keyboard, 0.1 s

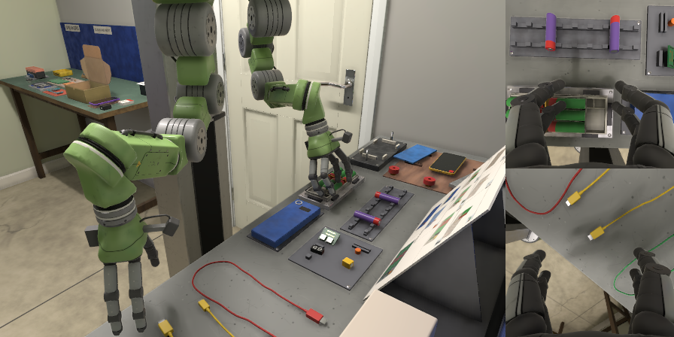R -211 454 474, 4 100 0, 10 0 -100, 126, tips 18 -74 147, 18 74 147, -18 74 147, -18 -74 147. L 210 481 880, 31 92 -25, -65 1 -76, 74, tips 18 45 147, 18 -45 147, -18 -46 145, -18 44 147. Base. Camera 537, -1 44 90, 100 3 0

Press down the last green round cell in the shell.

-
